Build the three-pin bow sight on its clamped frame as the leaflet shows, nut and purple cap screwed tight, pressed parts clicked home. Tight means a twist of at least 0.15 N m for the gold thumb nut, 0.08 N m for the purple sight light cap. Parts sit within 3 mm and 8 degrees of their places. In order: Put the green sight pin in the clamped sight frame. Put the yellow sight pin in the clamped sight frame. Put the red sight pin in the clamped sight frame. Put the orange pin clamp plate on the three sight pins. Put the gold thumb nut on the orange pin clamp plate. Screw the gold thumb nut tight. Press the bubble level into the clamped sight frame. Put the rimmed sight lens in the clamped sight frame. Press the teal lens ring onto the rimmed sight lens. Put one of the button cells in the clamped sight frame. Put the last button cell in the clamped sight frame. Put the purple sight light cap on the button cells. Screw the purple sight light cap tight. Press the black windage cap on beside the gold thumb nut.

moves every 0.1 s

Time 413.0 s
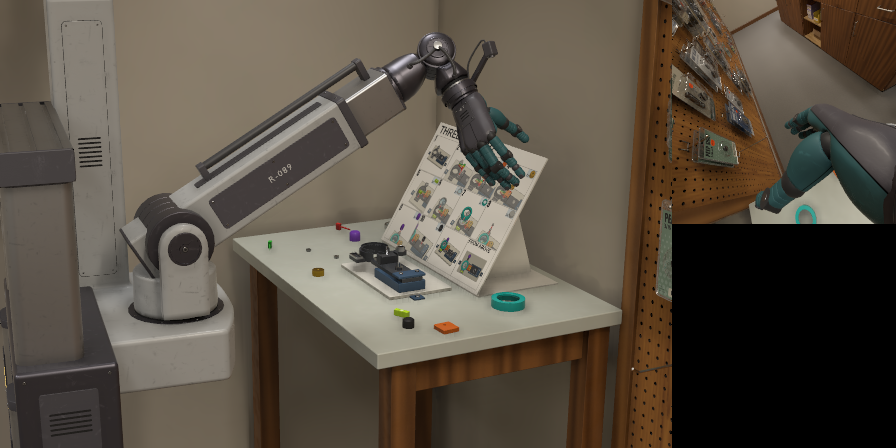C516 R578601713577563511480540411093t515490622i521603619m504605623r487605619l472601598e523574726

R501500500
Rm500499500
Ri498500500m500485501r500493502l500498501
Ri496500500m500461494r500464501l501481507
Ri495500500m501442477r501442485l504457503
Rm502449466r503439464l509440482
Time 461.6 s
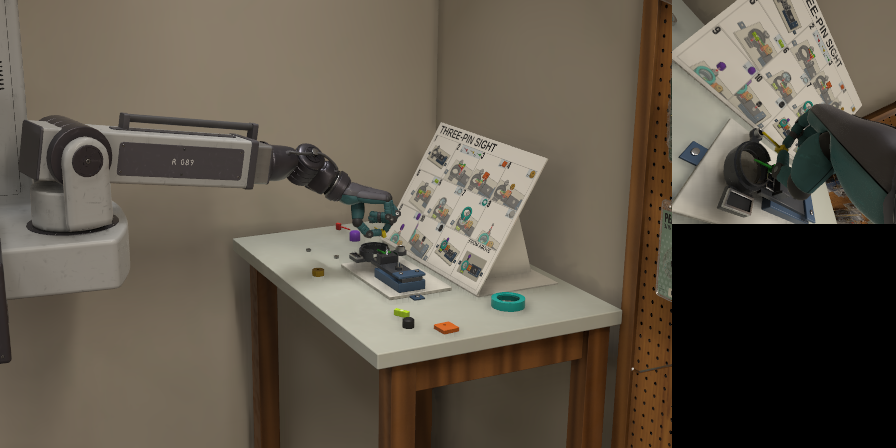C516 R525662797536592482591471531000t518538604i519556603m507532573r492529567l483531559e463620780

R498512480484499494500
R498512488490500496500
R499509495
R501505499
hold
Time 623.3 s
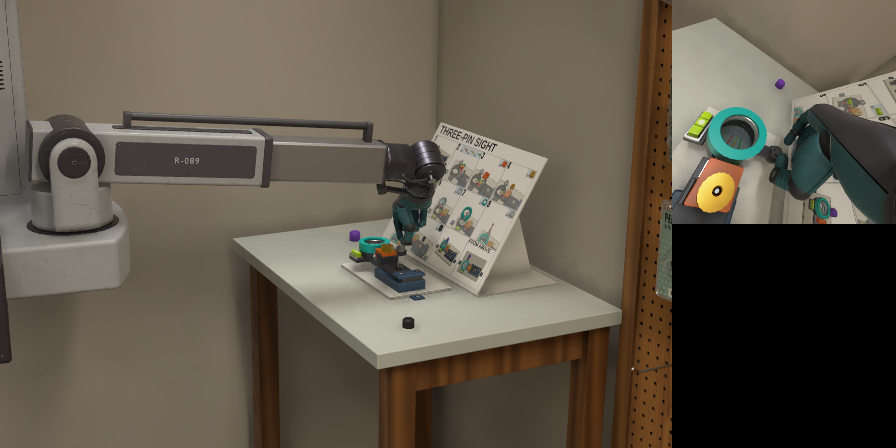C516 R535669809499600499483500599002t517533604i518563605m507536587r491531578l481532570e521617774

R500492502501500499500t500496500i499503500
R497485505503499496500t500493500i499507500
R490486515507497490500t500491501i499509501
R484490526510495485500t500493500
R479494535511494483500
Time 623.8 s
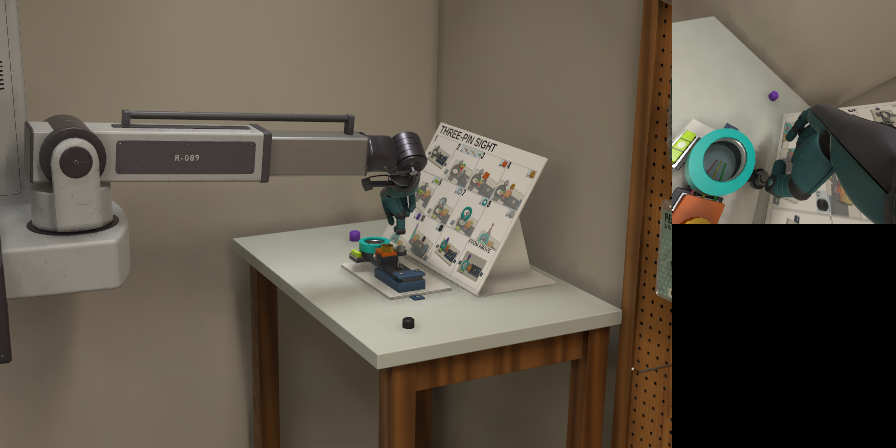C516 R530663818516598511477493597016t517523604i517572606m507537587r491531578l481532570e512614776

R476499541511494484500
R475503545507493489500
R474506548503492496500
R476508549497492504500
R478510547491493510500
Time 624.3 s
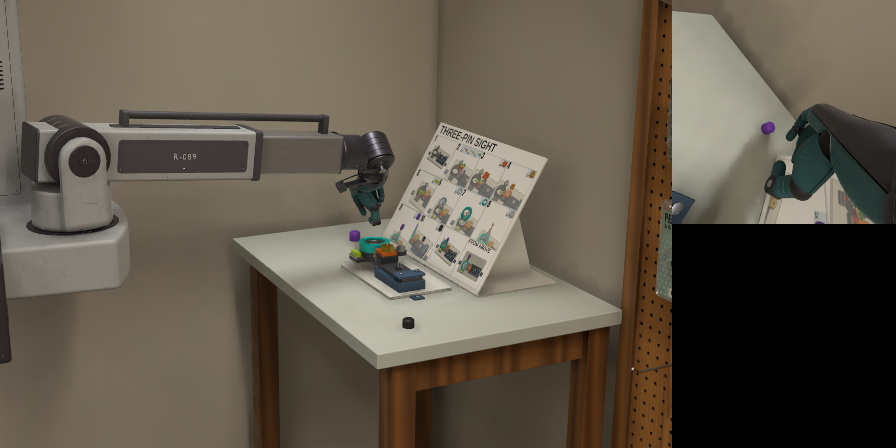C516 R518665841524595519464490593017t517523604i517572606m507537587r491531578l481532570e499617794

R482512542488494514500
R486513535487495515500
R491514524490497512500
R494515514494498508500
R497511506497499505500
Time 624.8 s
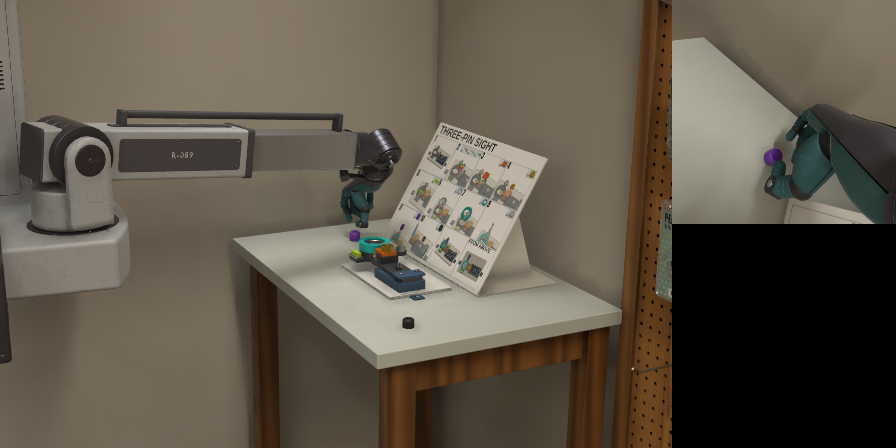C516 R510674858501600500458500591017t517523604i517572606m507537587r491531578l481532570e505620818

R500507502
hold
hold
hold
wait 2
R502504499
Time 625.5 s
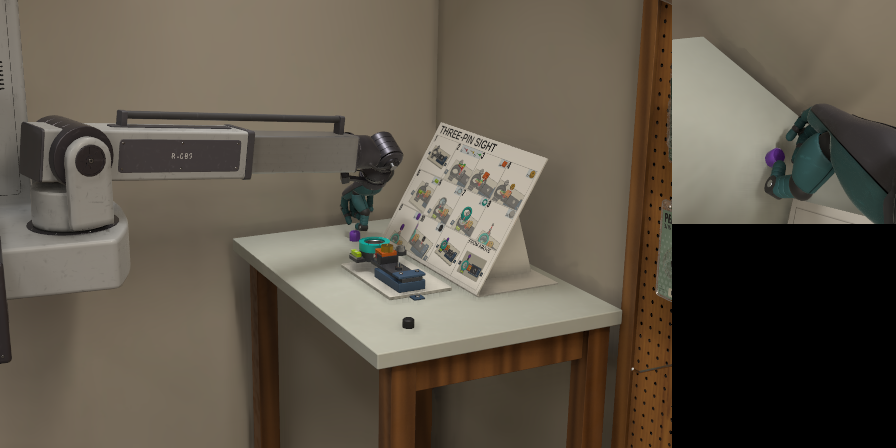C516 R510675858500600500458500591017t517523604i517572606m507537587r491531578l481532570e506622819

R502508498
R502511498
R502512499
R501510500
R500507500
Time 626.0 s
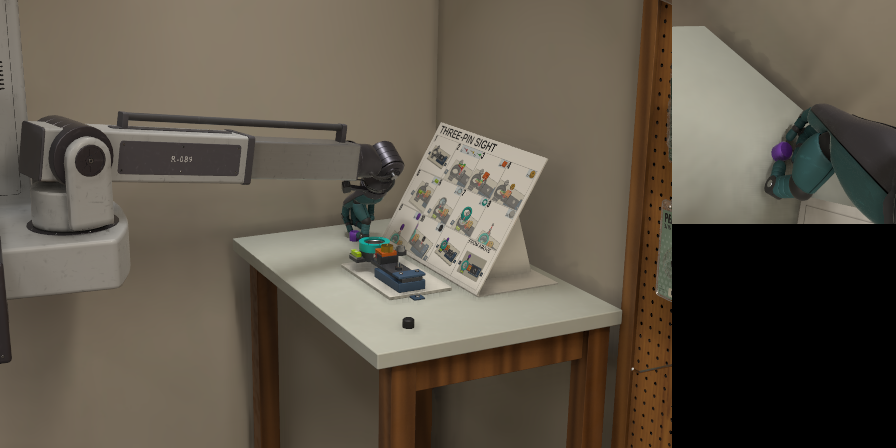C516 R511681858500600500458500591017t517523604i517572606m507537587r491531578l481532570e507627819

R500503499
hold
hold
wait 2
Rt500503500i500496500
Rt500505500i500495500
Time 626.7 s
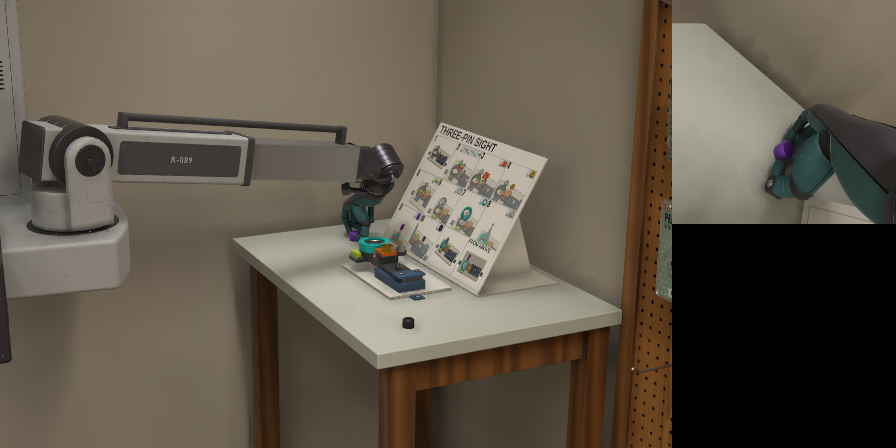C516 R510681858500600500458500591016t517523604i517572606m507537587r491531578l481532570e507628819

Ri501495499
Rt500503500i501495499
Rt500502500i501495499
Rt500502500i500495500
Rt500499500i500499500
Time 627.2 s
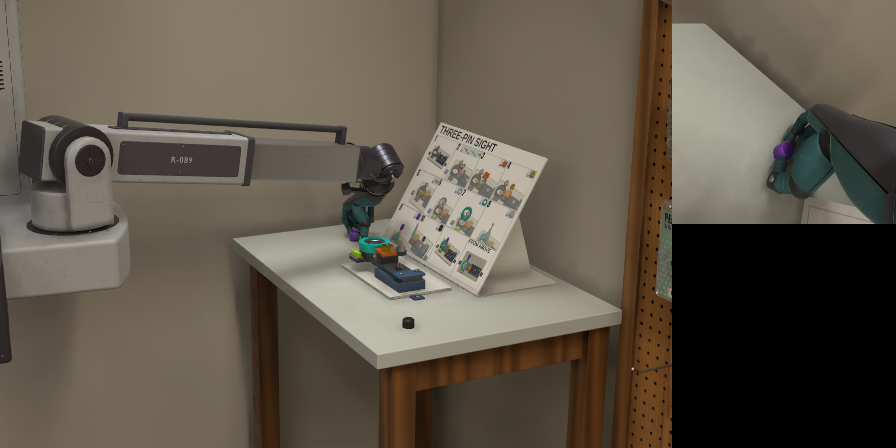C516 R510681858500600500458500591008t517528604i518565605m507537587r491531578l481532570e507628819

Rt500502498i500497498m500499498r500499498l501500499
Rt500506497i501494496m500498496r500499496l502499496
Rt501507497i502493496m500498496
Rt501508497i502492496m500498496r500499496l502500496
Rt501508497m500498496r500499496l502500496
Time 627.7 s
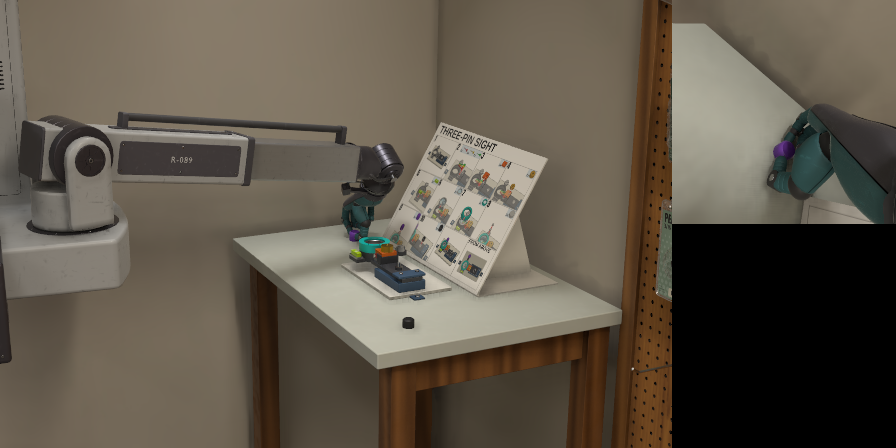C516 R511681858500600500458500591005t518529604i519564604m507534582r491530574l483531565e507628819

Ri501492497m500498496r500499496l501500496
Rm500499496r500499496l501499496
Rm500499496r500499496l501500496
R501497498501500499500i501491496m500499496r500499496l501500496
R502489496502500498500m500499496r500499496
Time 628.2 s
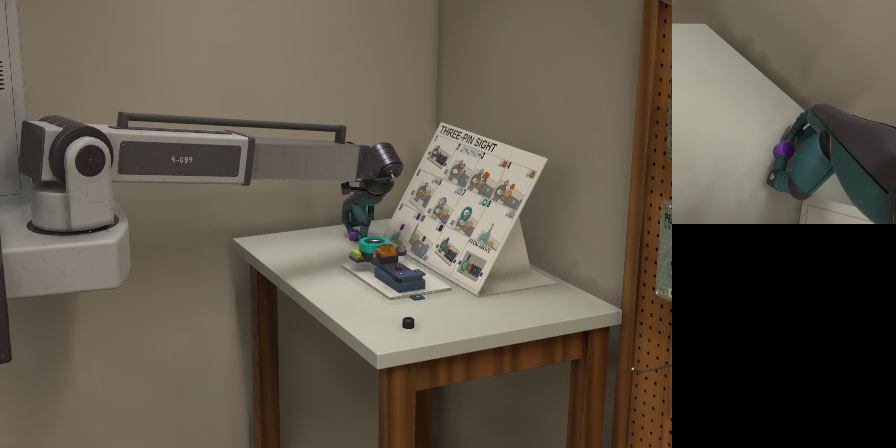C516 R511680858501600501458500591004t518529605i518564605m507532576r491528569l484531559e506627818

R505484488505500494500m500499496r500500496l500500498
R509484477510500488500
R514485466513500485500m500500497r500500497
R517486459514500484500
R521487455510500487500m500501498r500500497
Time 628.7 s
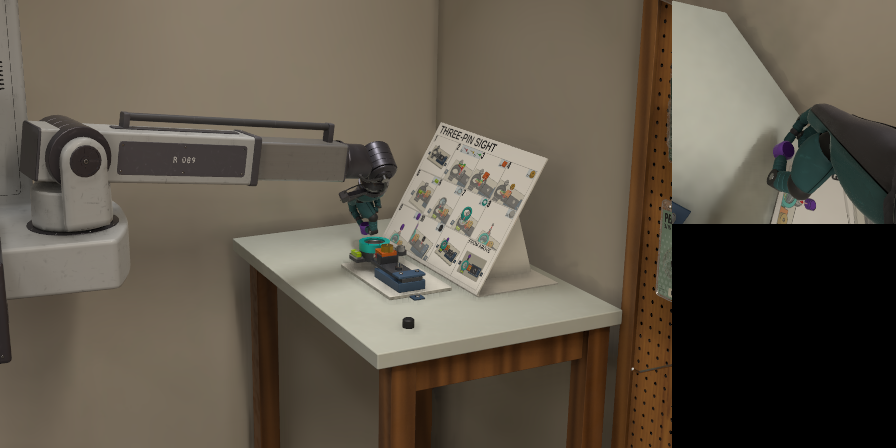C516 R518672842524595520457492590003t518529605i518564605m507532571r492528566l483531557e501622798

R524487452503500493500
R526487451497500501500
R526488453492500508500
R524491458489500513500
R522494463487500516500
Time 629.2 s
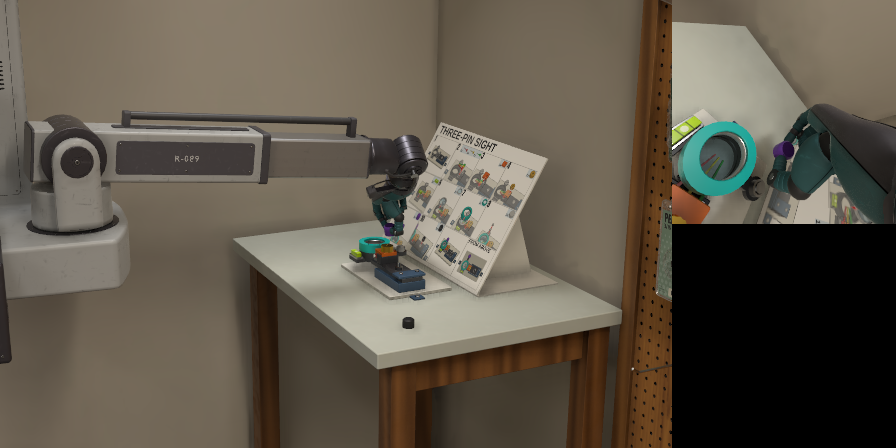C516 R530666818515598511457496590004t518529605i518564605m507532570r492528565l483531556e513616779

R518499470488500515500
R513505479491501512500
R507507487494501508500
R503506495
R501504499
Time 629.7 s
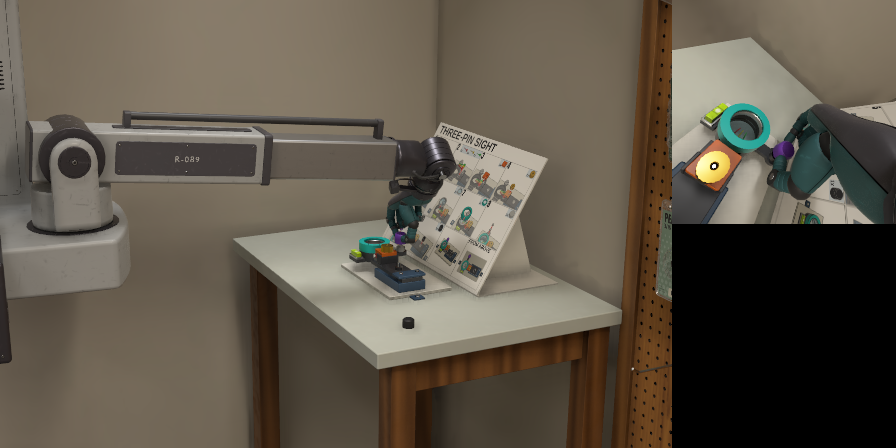C516 R534668809500600500458500591004t518529605i518564605m507532570r492528565l483531556e526616776

hold
hold
hold
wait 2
R501500499498500498500t499508495m500500499
R501501499496499495500
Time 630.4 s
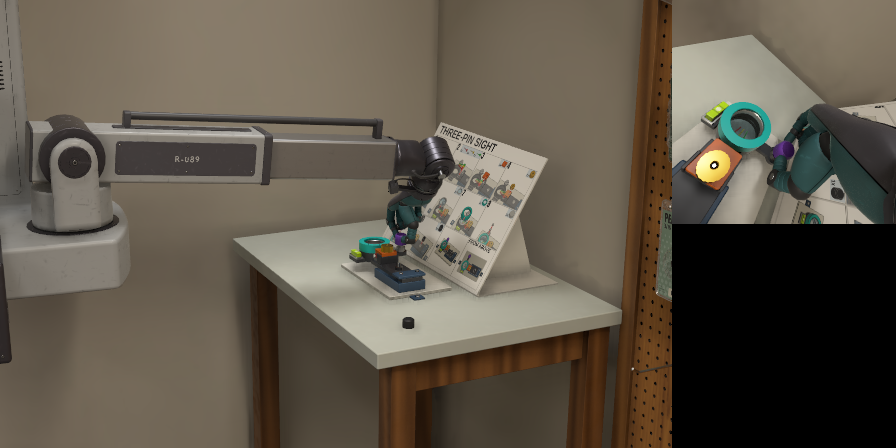C516 R534669809502600498458503591004t518530604i518564605m507532570r492528565l483531556e526616777

R500502500496499495500
R500503500497500497500
R500503499498500498500
R500504499
R501504500500500500500
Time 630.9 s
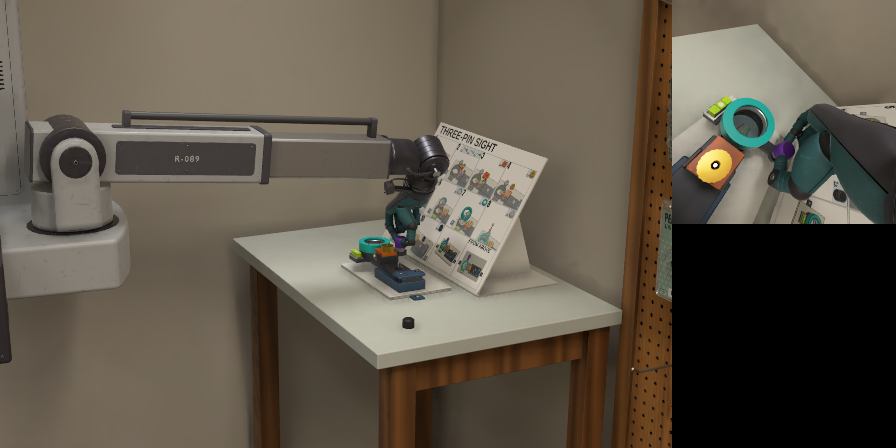C516 R534670809507600493458509590004t517530604i518564605m507532570r492528565l483531556e523616779

R501504500
hold
R500502500
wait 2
Rt500505497i501493497
Rt500502499i500498499r500500499
Rt500499500i500501500r500500499l501500500
Rr499500500l500500499
Rt500499500i500501500r499500500l500500501
Rt500499499i500501500r500500499l500500501
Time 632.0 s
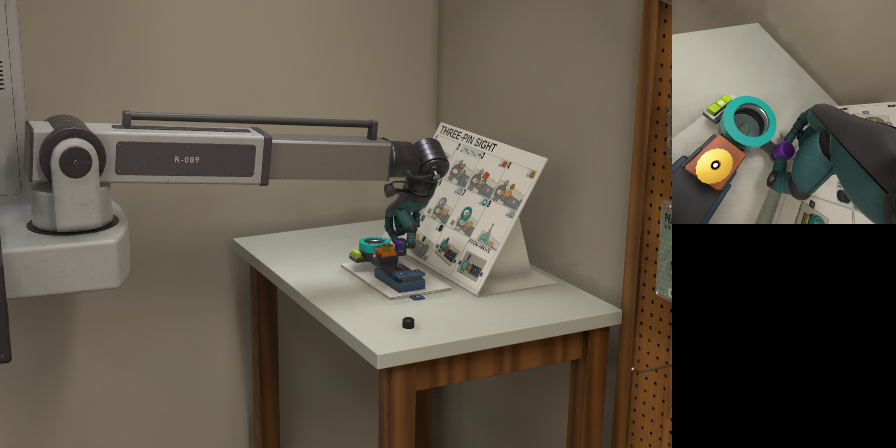C516 R534672809507600494458509590006t518528605i518566605m507532570r491528565l483531556e523617779

R501500499t499497499i499503500r501500500
Rt499495500i499505500m500501505r500500503l500500502
Rm500502509l500500508
Rt500499500m500502509r499502507l500499508
R501500499501500501500m499503509r500502506l500501507
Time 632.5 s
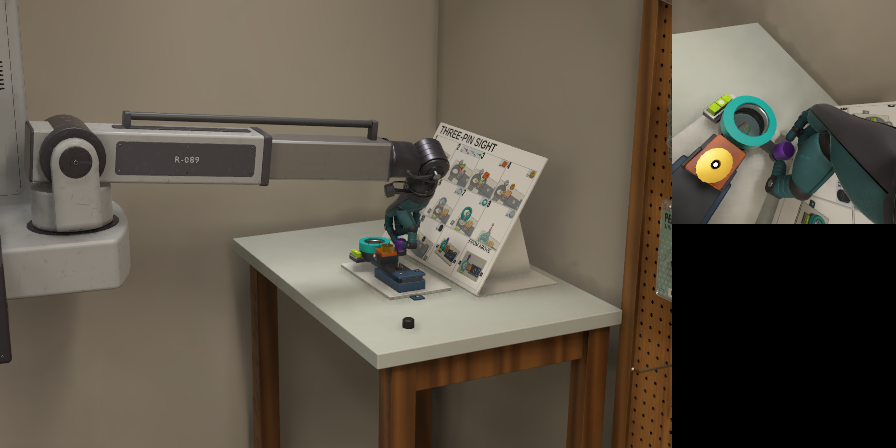C516 R534672809506600494458508590014t517524604i517571605m507534578r491529572l483530563e523617779

R506502495504500504500m499502507r500501505l500501504
R511504492506500506500m500501503r500501503
R514503494504500505500m500501503r500501503l500501502
R512501500502500502500i500498500l500501502
R503501513r500501502l500501505
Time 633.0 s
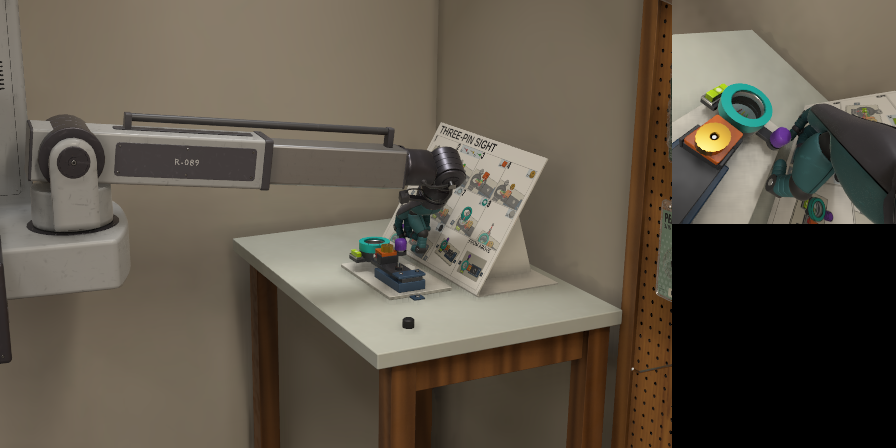C516 R539673808500600500457500590015t517524604i517573606m506536584r491531577l482532567e531620775

R492500522i500497499m500500502
R488500514i500499500
R488500499
R488500492
R485500492t506500500
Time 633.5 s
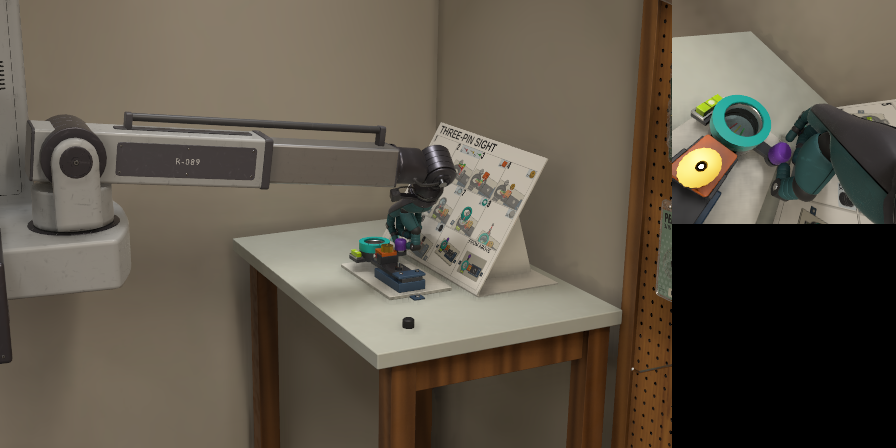C516 R535673812500600500457500590015t511524604i517571605m506536586r491532578l482532570e526620779

R482501495t508501500
R484501496t507503499
R496501487t504504498m500501502
R509500477t500502499
R514500484t498500500
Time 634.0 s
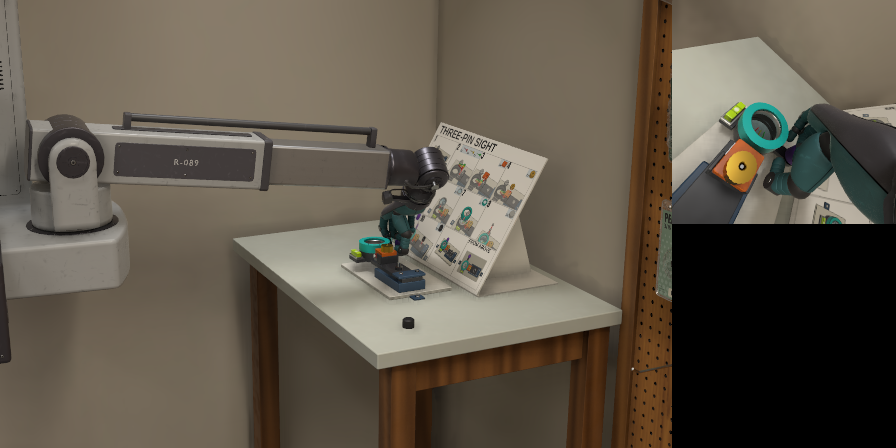C516 R531672805500600501457500590013t519525604i517571606m506537586r491532578l482532570e523620773

R514501499
R514502506
R515502506
R517502504t499500500i500497499
R515502503i500495498
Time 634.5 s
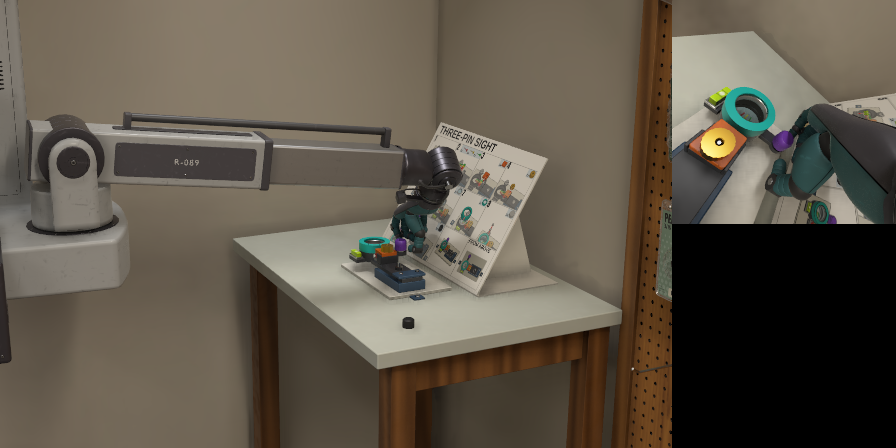C516 R538673808500600500457500590015t517525604i517573606m506537587r491532578l482532570e529620775

R504501513
R492500522
R488500514i500500501
R488500499i500501501
R488500492
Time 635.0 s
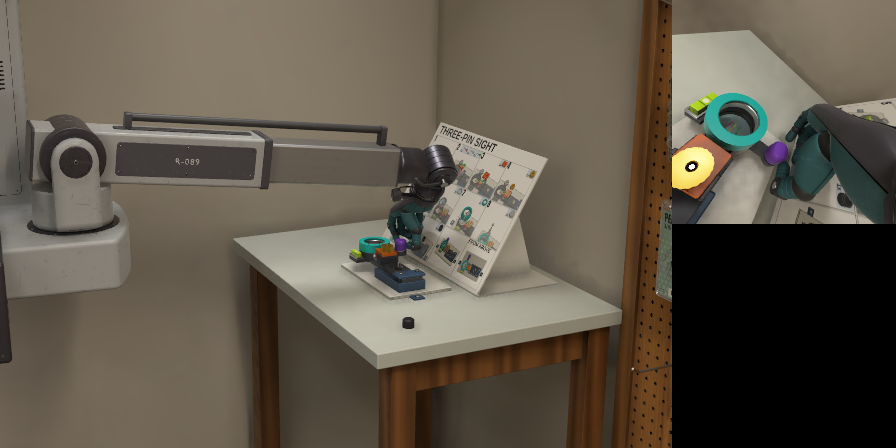C516 R535673812500600500457500590014t511524604i517571606m506537587r491532578l482532570e527620780

R485500492t506500500
R483500495t509501500
R484500496t508502499
R495501487t505504498
R509500477t501502499
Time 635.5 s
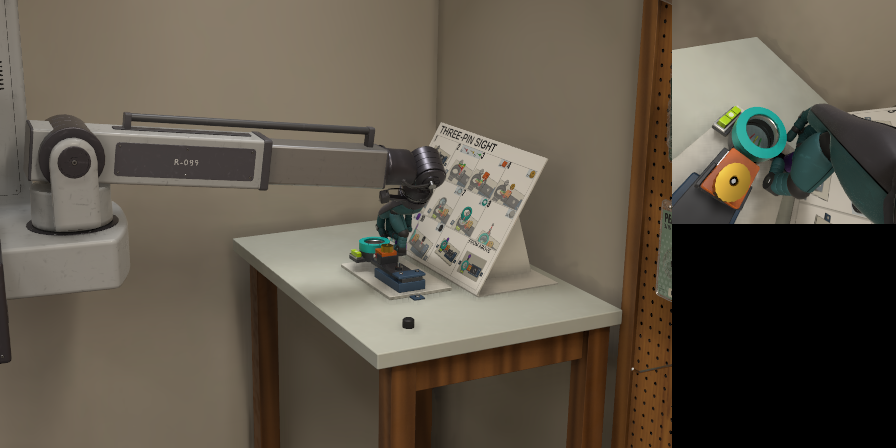C516 R530672807500600500457500590014t521525604i517571606m506537586r491532578l482532570e521620775

R514500485t498500500m500499500
R513501499t497499500
R513502506t497499500
R515502506
R517501504m499501501
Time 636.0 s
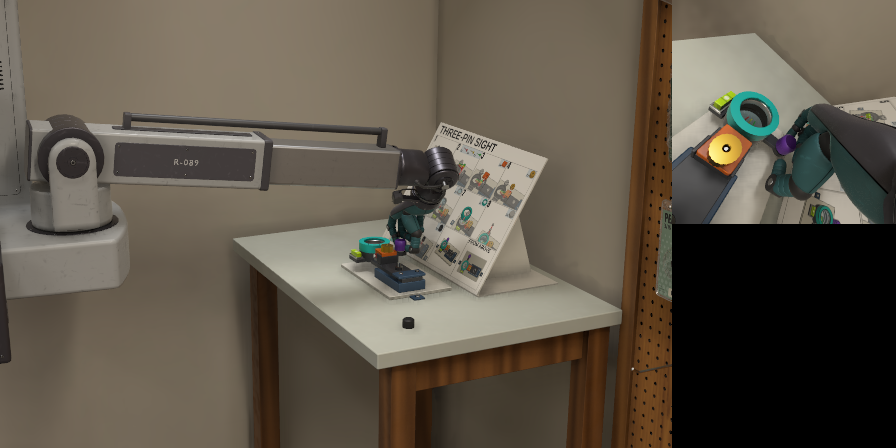C516 R536672807500600500457500590016t517525604i517575606m506536586r491532578l482532570e528620774

R515501504i500495498
R504501513i500494498
R492500522
R488500514i500499500m501500500
R489500499i500501500
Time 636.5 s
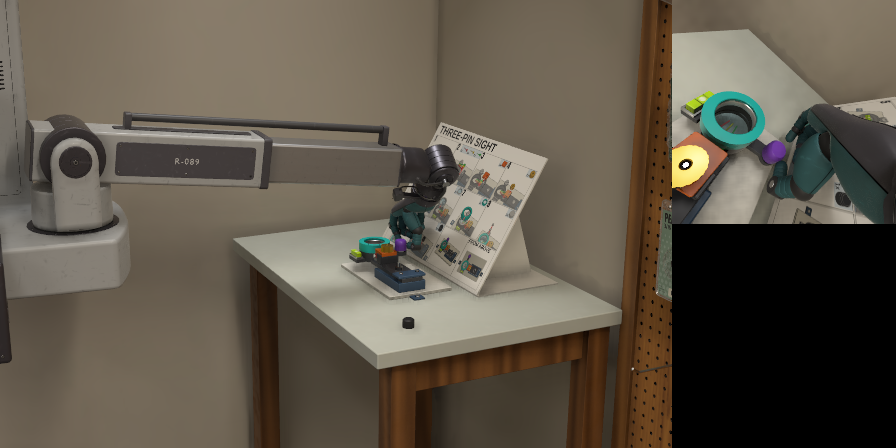C516 R536673813500600500457500590014t514524604i517570605m506536586r491532578l482532570e528620780

R488500492t502501500
R485500492t506501500
R483500496t508502500
R485500497t506503499
R496500487
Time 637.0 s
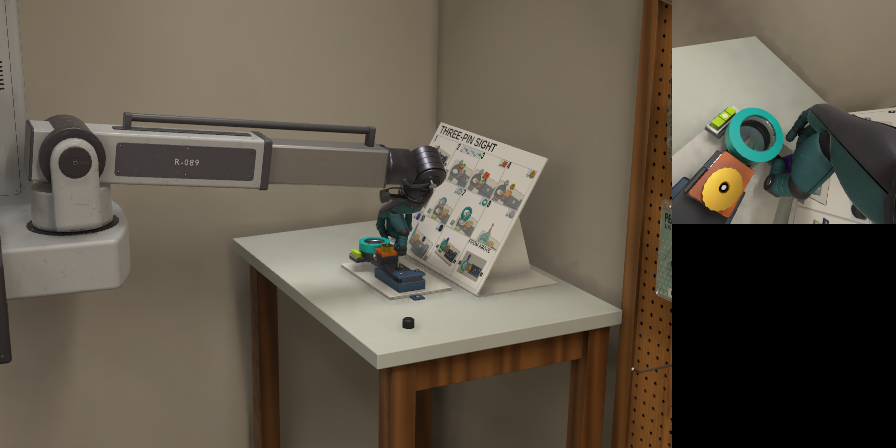C516 R529673810500600500457500590014t519525604i517571605m507536586r491532578l482532570e522620777

R509500476t500502499
R514500485t498500500
R513500500
R513501506t498499500m499500501
R515501506i499499500
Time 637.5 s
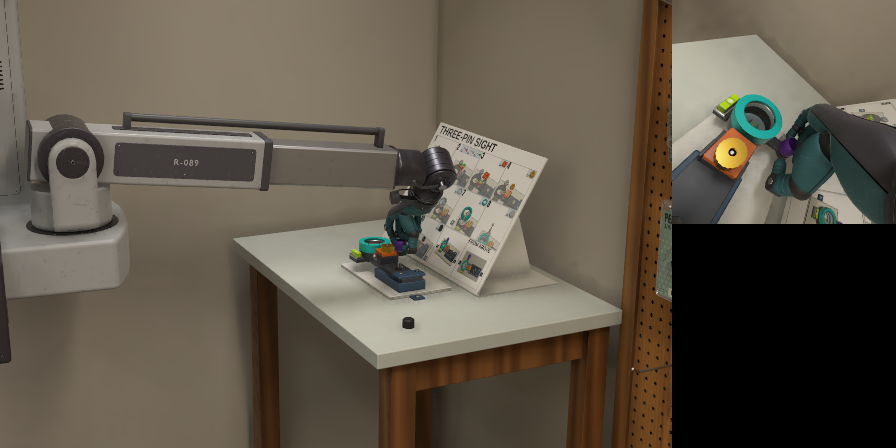C516 R534672806500600500457500590015t518525604i518574605m506536586r491532578l482532570e526620774

R517501504
R515501503i500495500
R504501513
R492500522i500496499
R487500514i500499500
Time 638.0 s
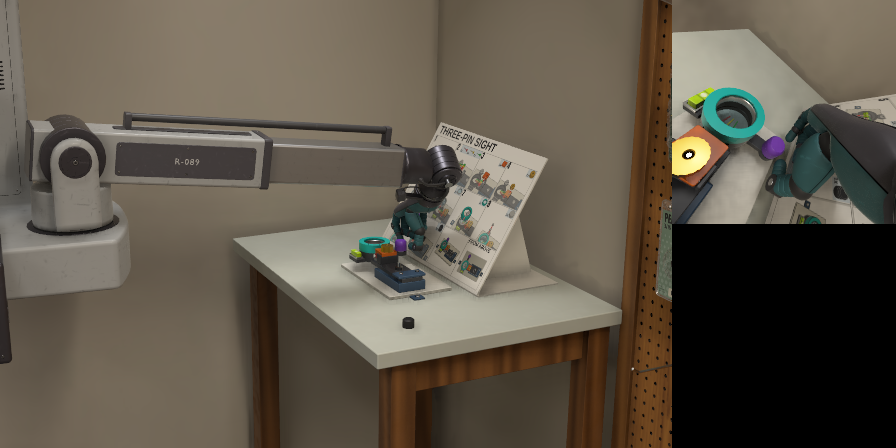C516 R537673813500600500457500590014t517524604i517570605m506536587r491532578l482532570e530620780

R488500499i500501500
R488500493
R485500492t506500500
R482501495t508501500
R484501496t507503499
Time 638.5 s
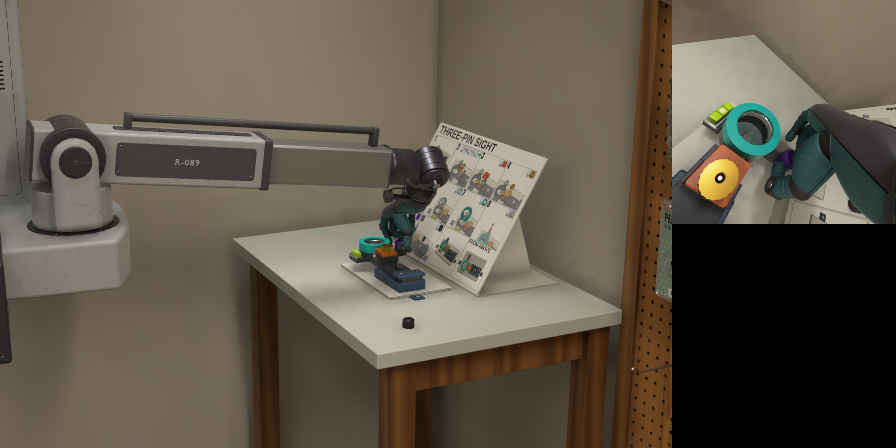C516 R531673810500600500457500590017t517522605i517571606m506536587r491532578l482532570e523620777

R496500487
R509499477t500502499
R514500485t498500500
R513500500
R513501506t498499500m501500500
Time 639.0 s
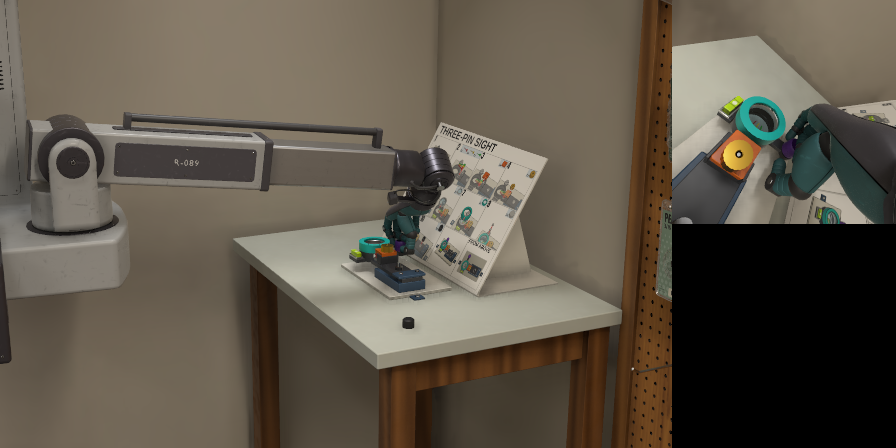C516 R533672806500600501457499590015t518525604i518573606m506536587r491532578l482532570e525620773

R515501506
R517501504i499497499
R515501504i500495499
R504500513i500495498
R492500522i500497499
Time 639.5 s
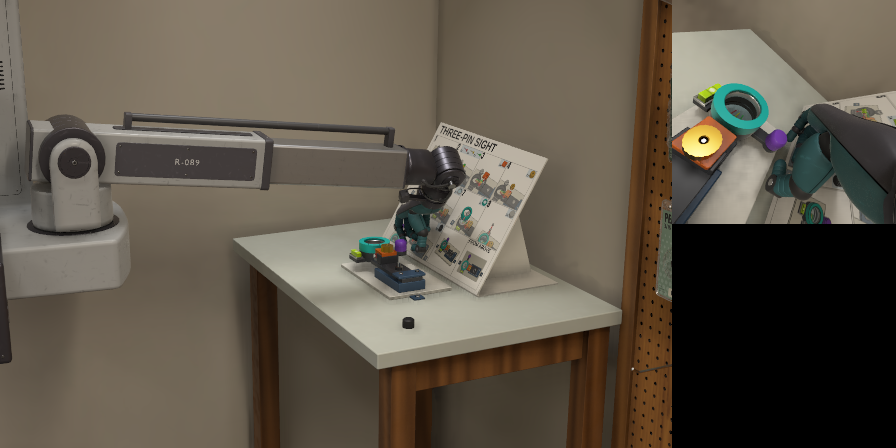C516 R539673810500600500457500590014t517524604i517570605m507536587r491532578l482532570e531620777

R487500514i500499500
R489500498i500501500
R493500488
R495500486t505500500i500501500
R497499490t505501500
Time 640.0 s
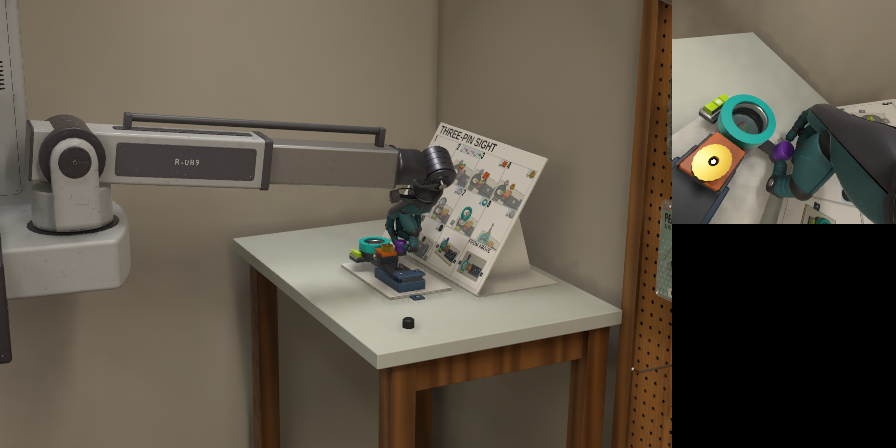C516 R534673809500600500457500590014t517524604i517571605m507536587r491532578l482532570e526620777

Rt502500500
R501500499t500501500
Rt499500500
hold
hold
R506500495
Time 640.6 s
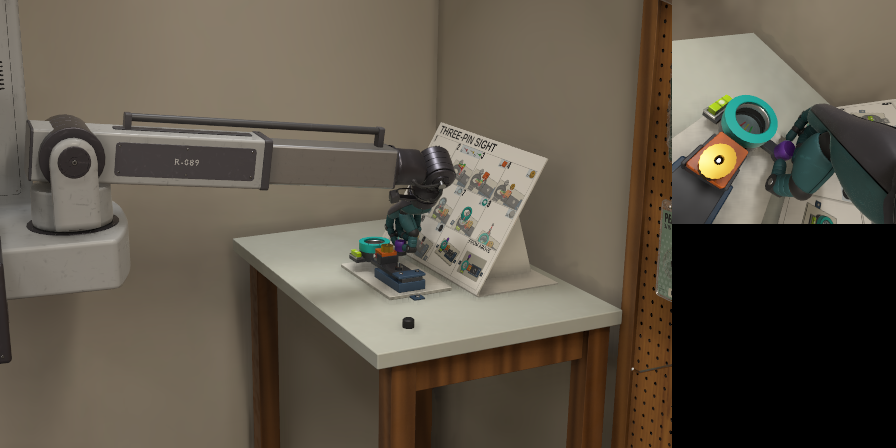C516 R534673809500600500457500590014t517525604i517571605m507536587r491532578l482532570e526620776

R511500492
R514500495
R513500501
R503500513i500496500
R492500522
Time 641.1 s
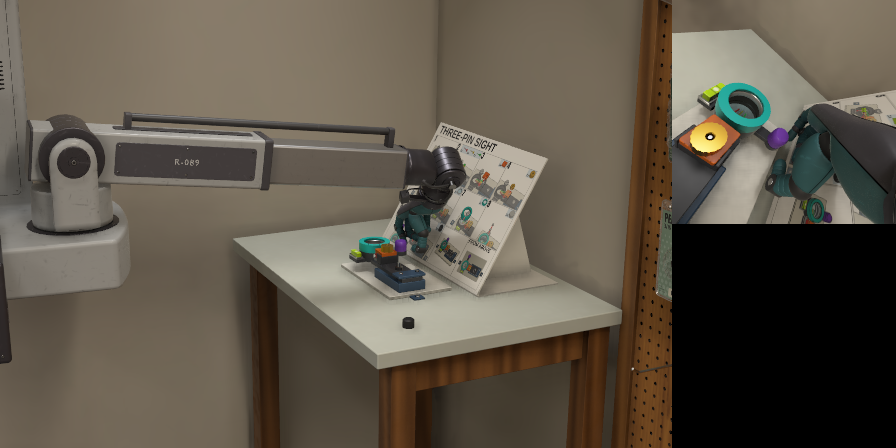C516 R539673810500600500457500590014t517524604i517571605m507536587r491532578l482532570e531620777

R488500513i500499500
R488500498
R488500492i500501500
R485500493t506501500
R483501496t508502500
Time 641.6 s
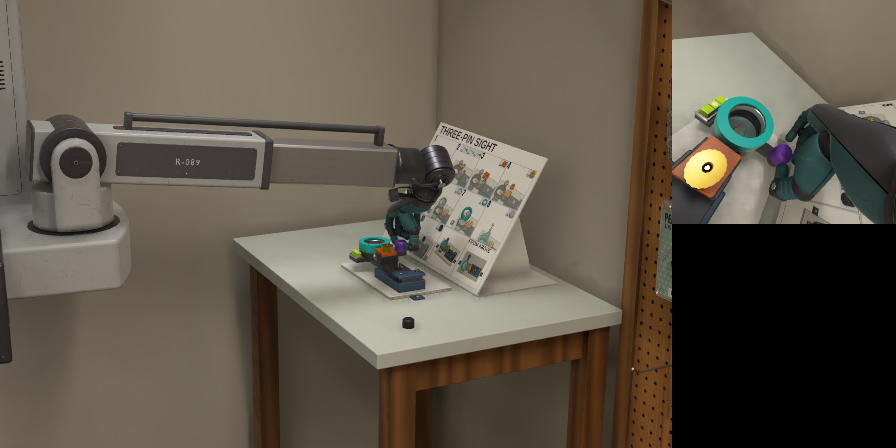C516 R533673811500600500457500590016t514522605i517571605m507536587r491532578l482532570e525620778

R484501496t506503499
R496500487t503504498
R509499477t500502499
R514500485t498500500
R513500500
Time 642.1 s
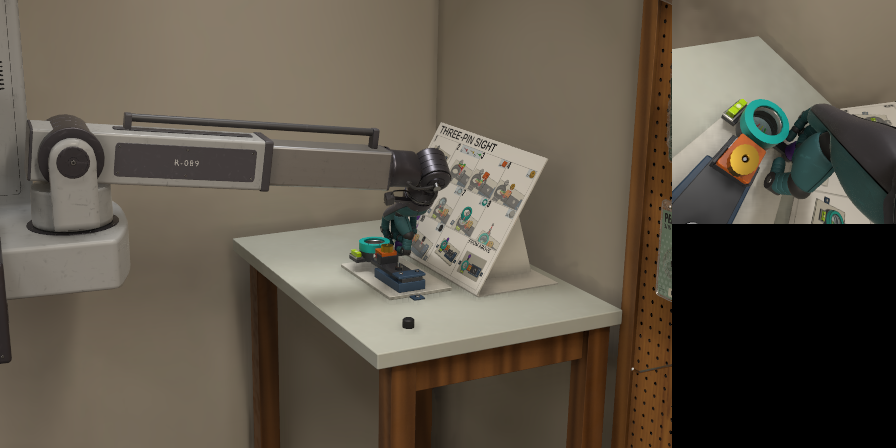C516 R532673805500600501457499590013t519526604i517571606m507536587r491532578l482532570e524620772

R513500506t498499500
R514500506
R516501504i499497499
R515501504i500495498
R504500513i500494498
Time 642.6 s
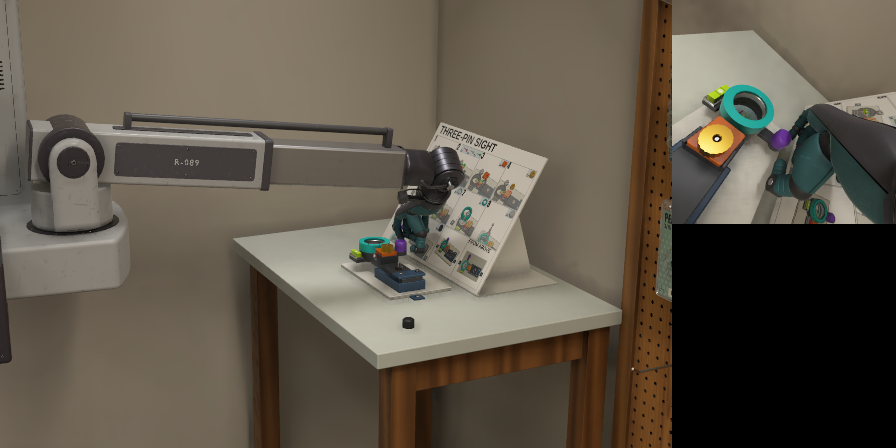C516 R539673808500600500457500590015t517525604i517572606m507536587r491532578l482532570e531620775

R492500522i500497499
R487500514i500500501
R489500498
R493500488i500501500
R495500485500499500500t506500501
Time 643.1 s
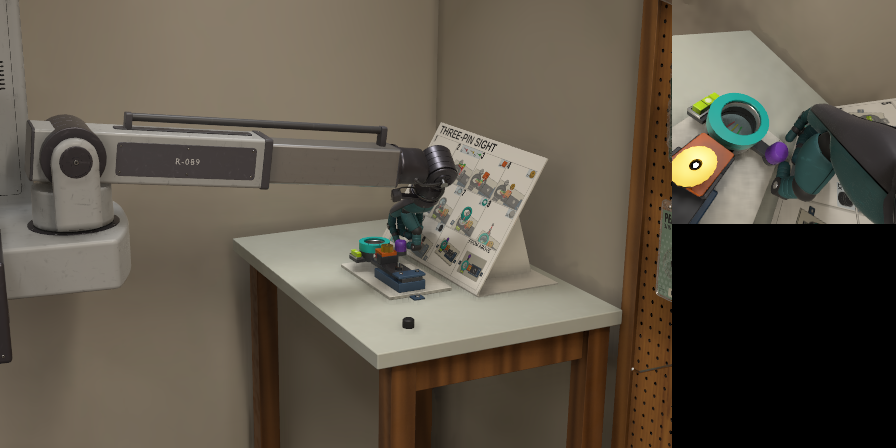C516 R535673812500600500457500590013t511525604i517570606m507536587r491532578l482532570e527620779

R496499489500493500500t508499501
R499499495500486500500t503500500
R501500499500483500500t500500499
R501500500500484501500
R501500500500491501500t499500500
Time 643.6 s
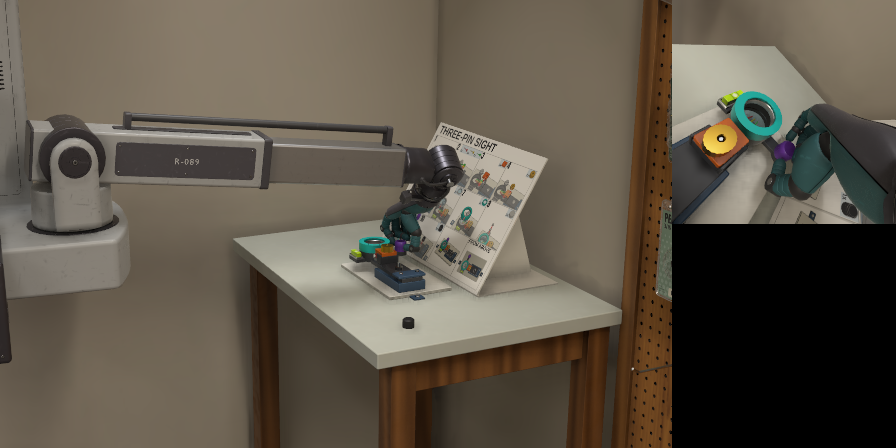C516 R534673809500600500438500578014t518525604i517571605m507536587r491532578l482532570e531620780

hold
hold
Rt500502500i500499500
Rt500505500i500496500
hold
Rt500504500i501496500
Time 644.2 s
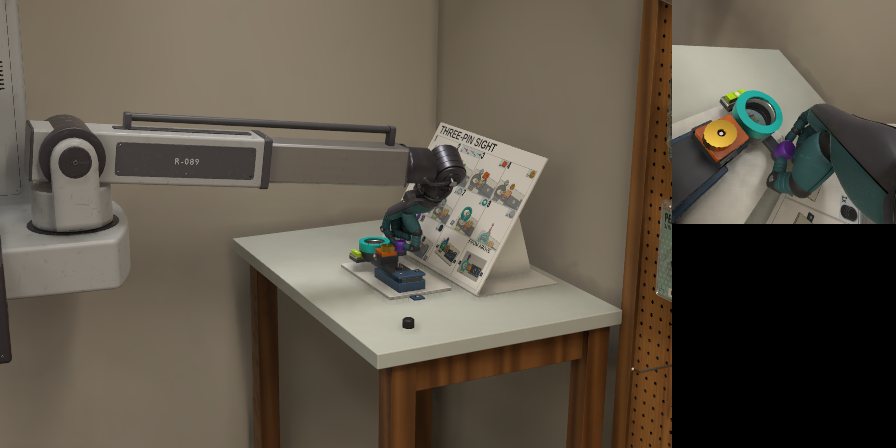C516 R534673809500600500436500577008t518528604i518567605m507536587r491532578l482532570e532620781

Rt500499500i501495500
Rt500497500
Rt500500499i500498499
Rt500506497i501494496m500499496r500499496l501499498
Rt501511496i502490494m500498496l501499496
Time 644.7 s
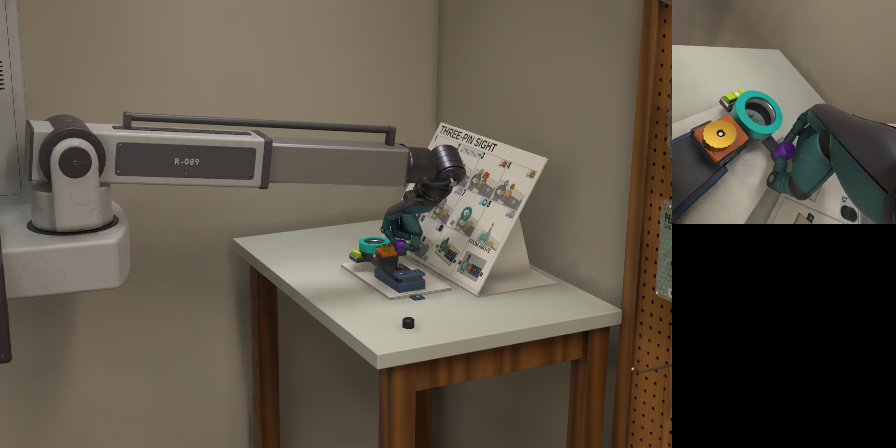C516 R534673809500600500436500577007t517529603i518564605m507536585r491531577l482532569e532620781

Rt501511496i502489494m500498496r500499496
Rt501512496i502488494m500498496r500499496l502499496
Rm500498496r500499496l502500496
Rt501512495m500499496r500499496l501500496
Ri502487493m500499496r500499496l501499496
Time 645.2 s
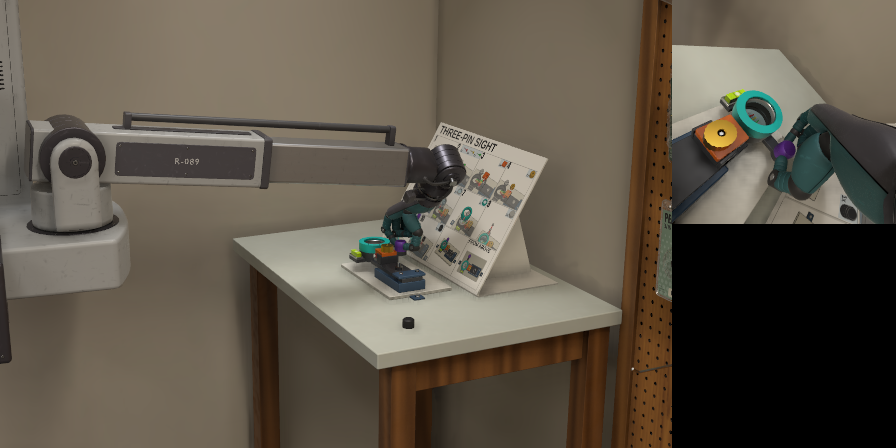C516 R534673809500600500436500577004t517530604i518564605m507533579r492530572l484531562e532620781

Rm500499496r500499496l500499496
R500500500500501500500m500499496r500499496l500500497
R500500500500507500500m500499496r500499496
R500500499500514500500m500500496r500500496l500501499
R500500499500518500500
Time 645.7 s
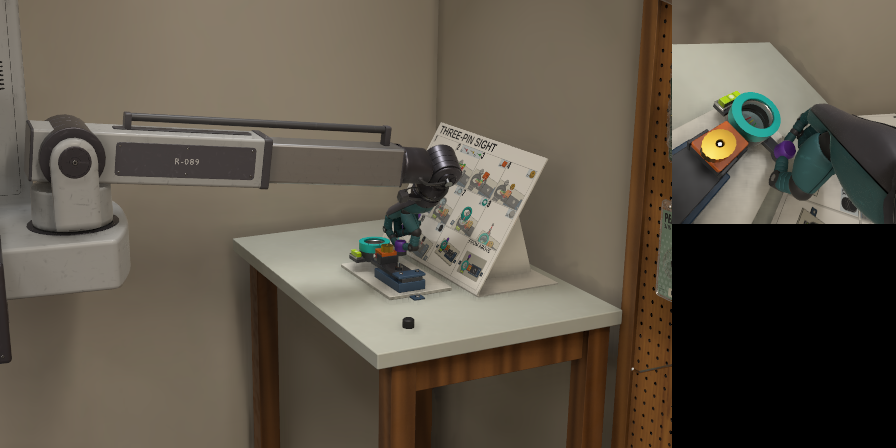C516 R534673809500600499447501585003t516530604i518564605m507532573r492529567l483531558e529620779

R501500500501519500500m500500497r500500497l500500499
R501500500501519500500
R501501499500518500500t504512494m500500498r500500497
R501501499500514500500
R501501499501509500500
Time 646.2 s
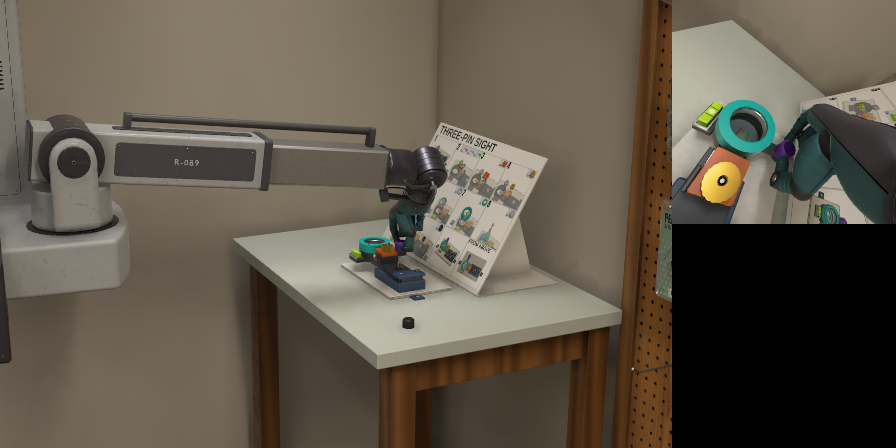C516 R534673809500600500475500597003t515530604i518564605m507532570r492528564l483531556e522620774

R501501500501507500500
R501500500500506500500
R501500499500506501500i502488494
R501501499500507500500
R501500499500507500500
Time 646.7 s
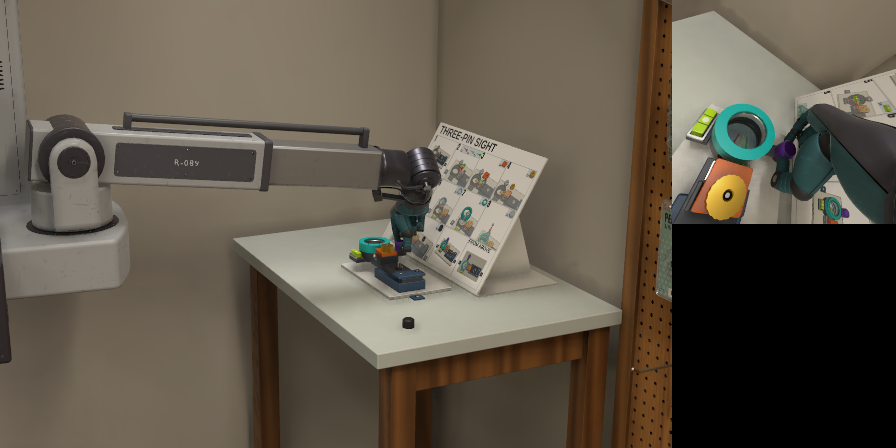C516 R534673809500600500486501599003t514530604i518564605m507532570r492528564l483531556e519620773

R501500500500497501500
hold
hold
hold
hold
R501500499500506500500t505512493
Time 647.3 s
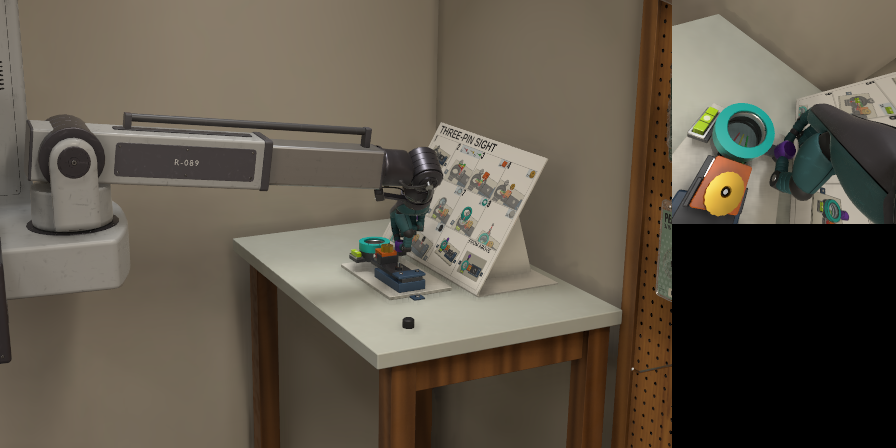C516 R534673809500600499483501599003t515530605i518564605m507532570r492528564l483531556e520620773

R501500499500511500500
R501500499501509500500
hold
hold
R502500499500506500500
